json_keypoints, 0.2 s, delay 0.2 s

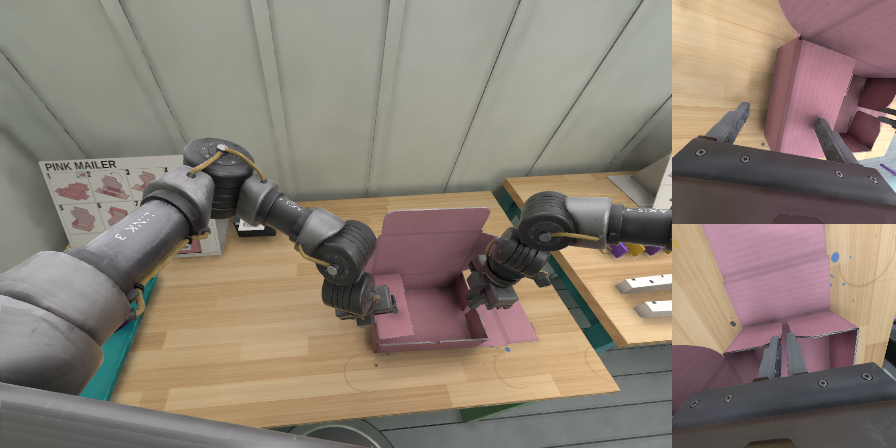R 469 -276 80, 0 5 -100, -98 -20 -1, 10. L 403 -36 91, 26 -28 -93, 15 -94 32, 91. Base. Head 8 49. Camera 125 12 714, 65 9 -76, 14 -99 0
{"right": {"points": [469.6, -281.9, 199.8, 483.7, -272.9, 80.1, 454.8, -279.0, 79.8]}, "left": {"points": [372.2, -3.3, 202.3, 411.1, -88.5, 109.0, 394.7, 15.9, 73.4]}, "base": [0.0, 0.0, 0.000], "head": [0.138, 0.862]}

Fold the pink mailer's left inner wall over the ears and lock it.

{"right": {"points": [469.0, -283.9, 190.8, 483.2, -275.0, 71.0, 452.3, -281.4, 71.0]}, "left": {"points": [380.2, -48.0, 183.7, 414.9, -104.5, 72.2, 397.9, -7.6, 61.6]}}
